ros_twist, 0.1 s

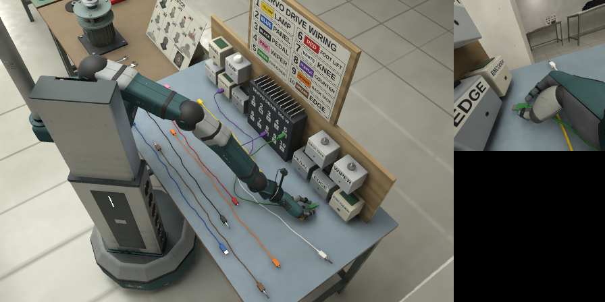R -130 -770 817, 37 -76 -53, -91 -40 -8, 10, tips 16 29 124, 15 64 126, 6 44 67. Base. Camera -888 -523 2158, 59 6 -80, 10 -100 0

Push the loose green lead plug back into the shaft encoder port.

twist: {linear: {x: 0.000, y: 0.000, z: 0.000}, angular: {x: 0.00, y: 0.00, z: 0.00}}
gripper: {position: 0.010}
thumb: {thumb_x: 0.000, thumb_y: 0.000, thumb_z: 0.000}
index: {index_x: 0.000, index_y: 0.000, index_z: 0.000}
middle: {middle_x: 0.000, middle_y: 0.000, middle_z: 0.000}
cmd_vel: {linear: {x: 0.000, y: 0.000}, angular: {z: 0.00}}
